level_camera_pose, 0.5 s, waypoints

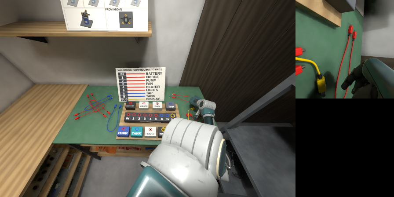R 405 666 507, 56 76 34, -62 11 78, 14, tips 15 27 124, 15 67 126, 7 44 74, -10 40 66, -21 39 60. Base. Head -54 49. Camera 1521, 0 76 65, 100 0 0
R601667377556576534438511578014t500500500i500500500m500500500r500500500l500500500 B500500500 E500500

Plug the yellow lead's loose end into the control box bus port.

R601666376561575526460500592013
